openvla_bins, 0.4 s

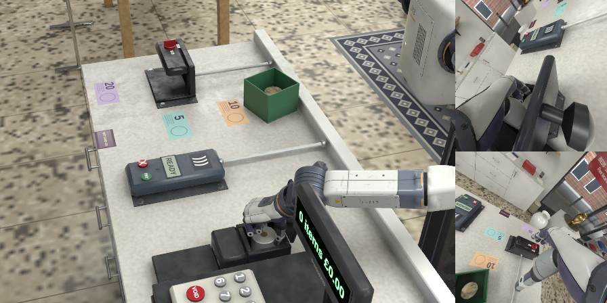R 26 -463 1725, 0 79 62, -100 5 -6, 96, tips 15 -12 123, 21 106 124, 4 106 125, -13 107 122, -28 104 102. L 80 188 1394, 0 79 62, 87 30 -38, 33, tips 15 -13 124, 16 -76 125, 6 -45 63, -10 -43 56, -22 -42 51. Base. Camera 1086, 0 -79 -62

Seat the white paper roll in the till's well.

128 128 128 128 128 128 255 128 128 128 128 128 128 128 128 128 128 128 128 128 128 128 128 131 131 128 128 128 52 126 147 131 127 110 132 128 128 128 128 128 128 128 128 128 128 128 128
